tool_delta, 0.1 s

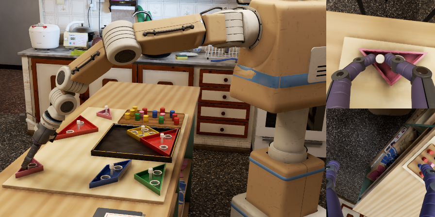R 329 258 1611, 0 100 0, -88 0 -47, 126, tips 0 -74 146, 0 74 147. L -405 542 1094, -52 86 -1, -1 0 100, 12, tips 0 14 146, 0 -15 147. Base. Camera 1430, 1 31 95, 100 -3 0

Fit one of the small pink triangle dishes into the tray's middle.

R500500500500500500500 L500500500500500500488t500485492i500525487 B500500500
